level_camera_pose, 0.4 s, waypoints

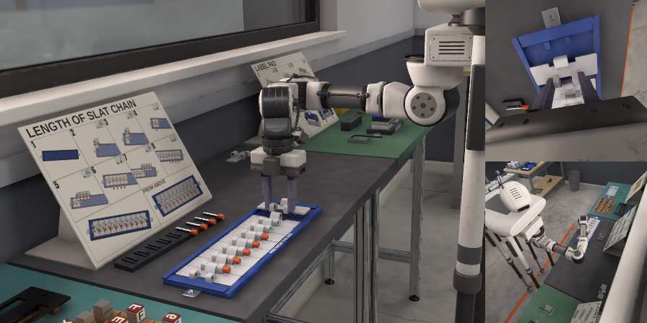R 59 438 1175, 0 100 -1, 88 0 -47, 43. Base. Camera 477, -1 28 96, 100 5 0
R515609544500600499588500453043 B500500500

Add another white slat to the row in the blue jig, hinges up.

R514612544500600499588500453032
